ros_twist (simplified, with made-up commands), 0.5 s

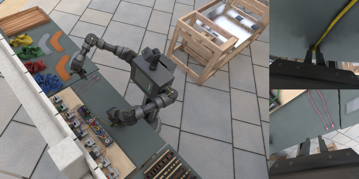R 463 -428 244, -33 5 -94, -17 -98 0, 27. L 372 96 16, -54 23 -81, -40 -92 0, 13. Base. Camera 923 640 1745, -41 -38 -83, -77 63 9

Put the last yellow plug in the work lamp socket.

right_twist: {linear: {x: 0.000, y: 0.000, z: 0.000}, angular: {x: 0.00, y: 0.00, z: 0.00}}
right_gripper: {position: 0.027}
left_twist: {linear: {x: 0.039, y: 0.023, z: 0.098}, angular: {x: -0.06, y: -0.10, z: 0.00}}
left_gripper: {position: 0.000}
cmd_vel: {linear: {x: 0.000, y: 0.000}, angular: {z: 0.000}}
